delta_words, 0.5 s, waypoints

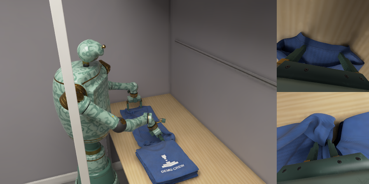R 120 1045 1505, 46 88 9, 30 -7 -95, 31. L -81 1058 2016, 0 100 0, 95 1 31, 107. Base. Camera 1072, -2 41 91, 100 4 0

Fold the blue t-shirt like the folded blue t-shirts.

R down 1 near 1 tipaway 0 close 10 L left 1 down 3 tipaway 0 open 1 B500500500
